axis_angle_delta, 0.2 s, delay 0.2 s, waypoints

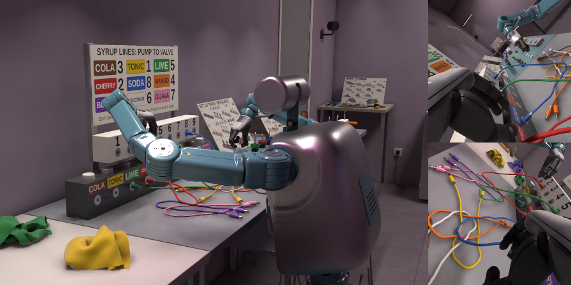R 464 -304 134, 6 6 -100, 29 96 8, 19, tips 17 21 107, 17 68 108, 6 43 74. L 615 118 227, 11 -38 -92, 2 92 -38, 25, tips 16 -27 124, 24 -66 126, 7 -67 125. Base. Camera -338 1508 520, 44 -88 -18, -89 -45 0

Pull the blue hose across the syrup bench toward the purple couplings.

right position: 1.7 2.7 -6.7; rotation: -0.34 -0.17 0.93 10.6; gripper: 1.3; thumb: 0.0 0.1 0.0; index: 0.1 -0.5 -0.1; middle: 0.0 0.0 0.0
left position: -5.6 -7.4 -3.8; rotation: 1.00 0.09 0.02 4.7; gripper: 2.6; thumb: 0.0 0.0 0.0; index: 0.0 0.0 0.0; middle: 0.0 -0.1 0.0
base: 0.0 0.0 0.0
